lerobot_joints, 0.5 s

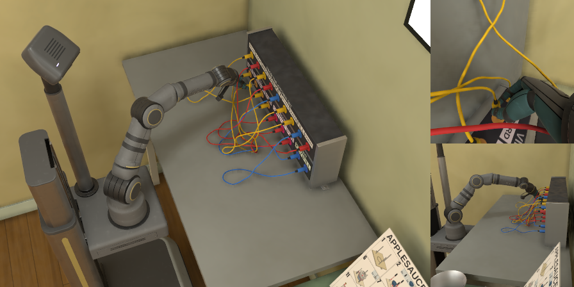R joints -43 36 -27 69 43 35 -105, 621 290 63, 70 -16 -70, 5 98 -18, 3, tips 13 28 105, 13 49 105, 6 37 53. Torso joints 389. Base. Camera 9 -1135 1580, 20 61 -77, 94 -34 -2
{"j1.pos": -43.2, "j2.pos": 36.5, "j3.pos": -26.6, "j4.pos": 68.7, "j5.pos": 42.9, "j6.pos": 34.7, "j7.pos": -104.7, "grip.pos": 4, "thumb_x.pos": 12.7, "thumb_y.pos": 27.7, "thumb_z.pos": 104.6, "index_x.pos": 13.2, "index_y.pos": 48.9, "index_z.pos": 105.4, "middle_x.pos": 5.6, "middle_y.pos": 37.5, "middle_z.pos": 52.7, "t1.pos": 388.6, "forward.pos": 0.0, "left.pos": 0.0, "turn_left.pos": 0.0}

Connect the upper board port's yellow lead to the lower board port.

{"j1.pos": -40.3, "j2.pos": 41.7, "j3.pos": -26.4, "j4.pos": 60.3, "j5.pos": 43.2, "j6.pos": 37.8, "j7.pos": -103.2, "grip.pos": 0, "thumb_x.pos": 16.6, "thumb_y.pos": 56.8, "thumb_z.pos": 90.6, "index_x.pos": 19.3, "index_y.pos": 20.5, "index_z.pos": 90.3, "middle_x.pos": 5.7, "middle_y.pos": 37.5, "middle_z.pos": 52.3, "t1.pos": 388.7, "forward.pos": 0.0, "left.pos": 0.0, "turn_left.pos": 0.0}
